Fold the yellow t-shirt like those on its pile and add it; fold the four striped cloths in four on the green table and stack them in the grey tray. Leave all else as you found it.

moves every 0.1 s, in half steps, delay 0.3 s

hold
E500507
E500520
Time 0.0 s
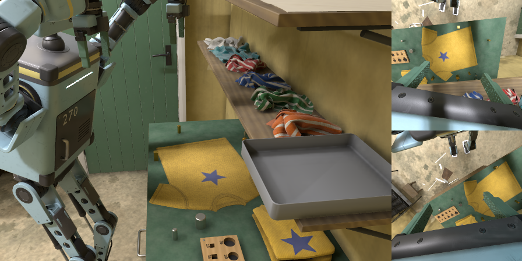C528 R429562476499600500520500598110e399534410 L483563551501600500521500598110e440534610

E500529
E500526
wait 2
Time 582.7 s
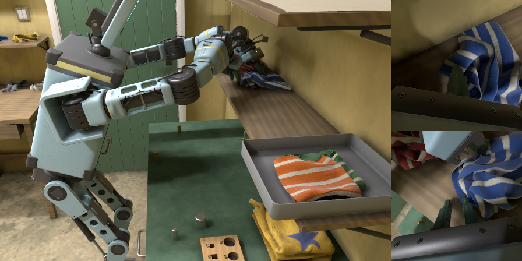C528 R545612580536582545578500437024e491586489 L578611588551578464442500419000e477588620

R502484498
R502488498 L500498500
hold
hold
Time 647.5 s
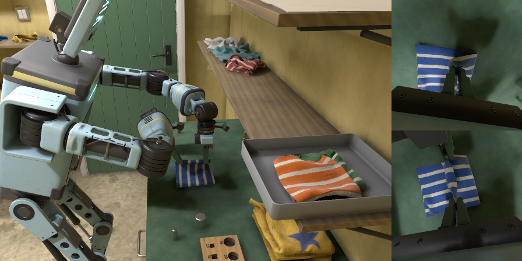C528 R486680521547588491508486401005e470627449 L511681524501599486508486401009e458617587

hold
hold
hold
hold
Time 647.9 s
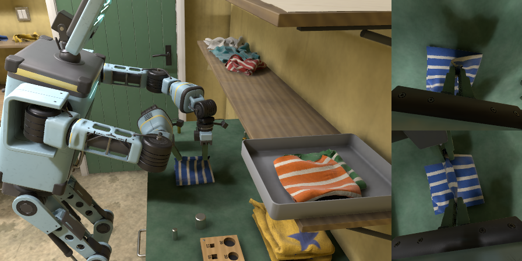C528 R485680526547588491508486401005e470627455 L511681529501599486508486401009e457617592

R500502504 L500502504498500500500
R499504508 L499506508496500500500
R496508514498500500500 L501512512494500499500
R496512516496498500500 L500514516492498499500
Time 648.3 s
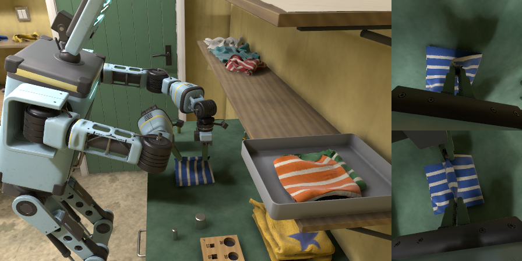C528 R485680526547588491508486401005e470627454 L511681529501599486508486401009e457617592

R496518520496498500500 L500520518488498499500
R496520522 L500524520486498498500
R498522520496500500500 L500526518488500499500
R498524518494500501500 L500526516490500499500
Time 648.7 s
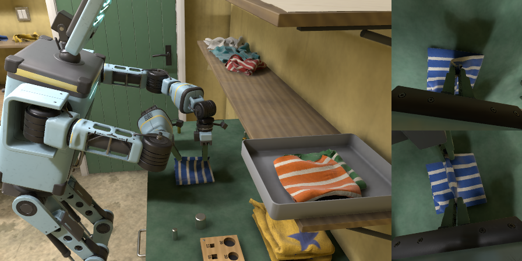C528 R485682528548587490508484402005e469628458 L511683531501598482508482402009e456619596

R497524512 L501526512492500499500
R497520508498500502500 L501522510494500499500
R497514506 L501516506494500499500
R497512506498500500500 L502512504
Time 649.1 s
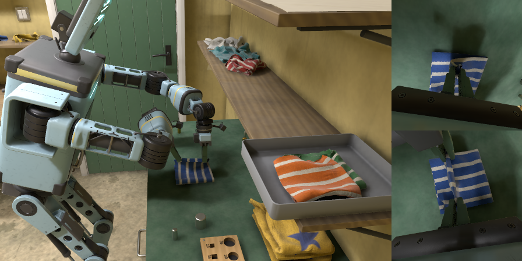C528 R484687533547587487509481402005e468631464 L511688535502596473509473404009e454623602

L502506502
hold
hold
R500498500502500502497 L502500502502500500504
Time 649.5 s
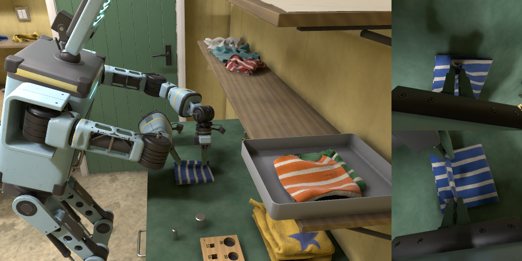C528 R484690534547587486509480402005e467632466 L511692537502595469509469405009e453626604

R500498502502500502505 L502500504504500500510
R498498504504500500500 L502498504506500499500
R499498508506500501511 L499498506508500499500
R499498508508500501500 L499498508512500501500
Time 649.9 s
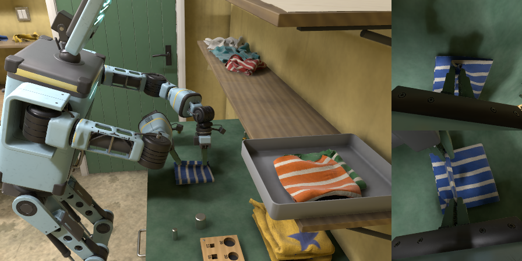C528 R484690534547587486509480402004e467632466 L511693537502595470509470405010e453626604

R499498510508500501511 L499500510514500502513
R499498510508500501500 L499500512514500502500
R499498512510500501507 L499498512514500502507
R499498510508500501500 L501498510512500501500
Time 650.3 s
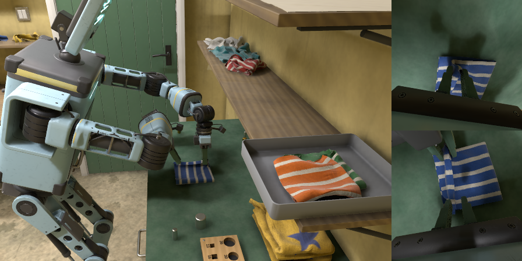C528 R483690536546588490509484402021e467633465 L511692539502597476509476403019e453625603

R499500508506500501503 L501500508510500501503
R499500506504500500500 L499500506508500501500
R498500504504500500500 L500500504
L500500502502500500500
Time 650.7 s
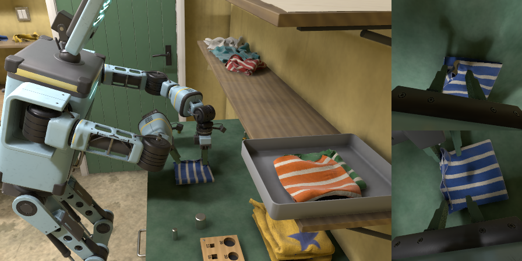C528 R483690538546589495509490401039e467633464 L511692541501599486509485401039e455623600

R500500500
hold
hold
hold
